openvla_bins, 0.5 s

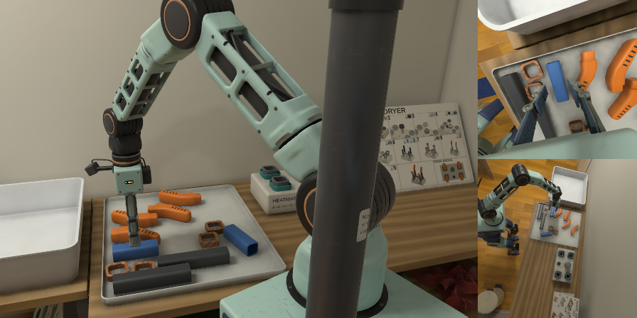R -257 178 1018, 0 94 35, -28 -34 90, 52. Base. Camera 608, 1 -94 -35

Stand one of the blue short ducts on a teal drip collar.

128 154 140 129 127 130 96 128 128 128
